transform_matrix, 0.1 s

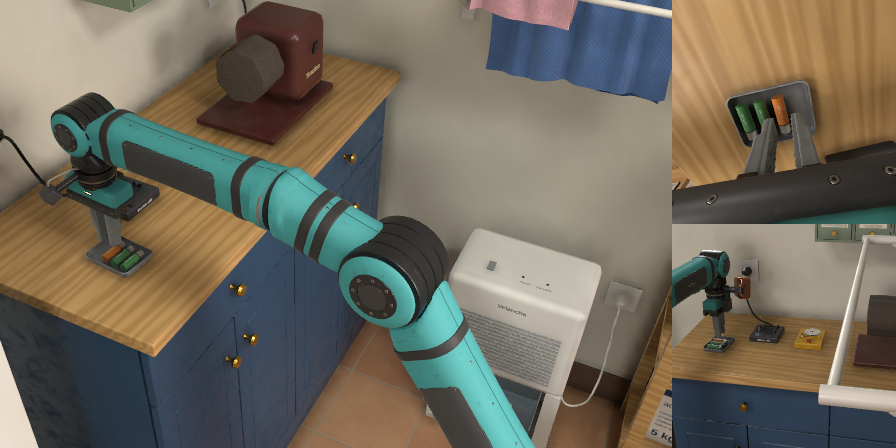R 743 561 47, 0 0 -100, 77 64 0, 17. Camera -355 552 906, 73 -28 -62, -33 -94 3
matrix: -0.641 0.768 0.003 0.743 0.768 0.641 -0.002 0.561 -0.003 0.001 -1.000 0.047; gripper: 0.017

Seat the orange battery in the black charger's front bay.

matrix: -0.641 0.767 0.004 0.744 0.767 0.641 -0.002 0.560 -0.004 0.001 -1.000 0.034
